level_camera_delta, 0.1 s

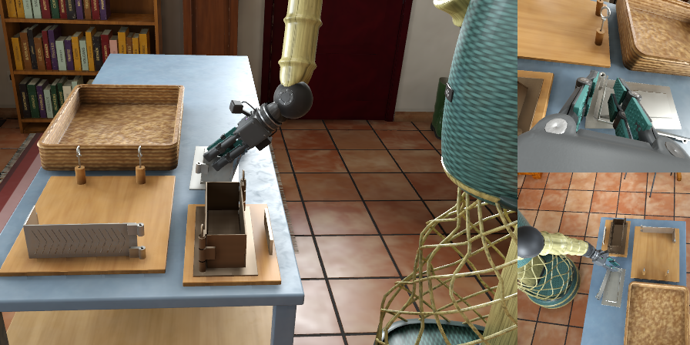R -75 556 1173, -73 68 11, 14 -1 99, 29. Camera 1459, 2 45 89, 100 -4 0

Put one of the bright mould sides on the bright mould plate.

R498503501500500500486
